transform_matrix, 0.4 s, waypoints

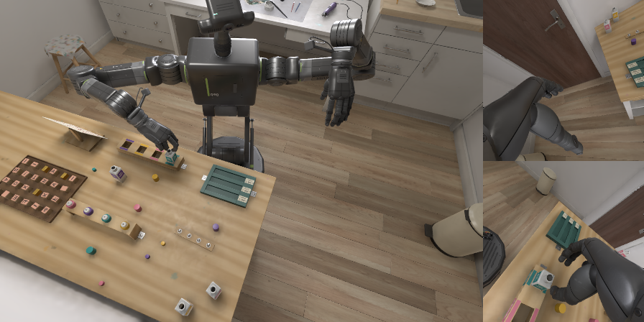R 358 -214 138, 0 0 -100, 34 94 0, 47, tips 16 15 125, 24 78 126, 7 78 126, -10 41 65, -22 39 59. L 348 351 336, 0 0 -100, -100 0 0, 96, tips 15 12 123, 21 -106 124, 4 -106 125, -13 -107 122, -28 -104 102. Base. Camera 925 59 901, -55 2 -84, 0 100 2
right matrix: -0.941 0.338 -0.002 0.358 0.338 0.941 0.004 -0.214 0.003 0.003 -1.000 0.138; gripper: 0.047; thumb: 0.016 0.015 0.125; index: 0.024 0.078 0.126; middle: 0.007 0.078 0.126; ring: -0.010 0.041 0.065; little: -0.022 0.039 0.059
left matrix: 0.000 -1.000 0.002 0.348 -1.000 0.000 -0.001 0.351 0.001 -0.002 -1.000 0.336; gripper: 0.096; thumb: 0.015 0.012 0.123; index: 0.021 -0.106 0.124; middle: 0.004 -0.106 0.125; ring: -0.013 -0.107 0.122; little: -0.028 -0.104 0.102
base: 0.000 0.000 0.000

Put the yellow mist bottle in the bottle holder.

right matrix: -0.941 0.338 -0.001 0.357 0.338 0.941 0.007 -0.216 0.003 0.006 -1.000 0.139; gripper: 0.048; thumb: 0.015 0.016 0.125; ring: -0.010 0.040 0.066; little: -0.021 0.039 0.060
left matrix: 0.000 -1.000 0.003 0.346 -1.000 0.000 0.002 0.348 -0.002 -0.003 -1.000 0.337
base: 0.019 0.032 0.048
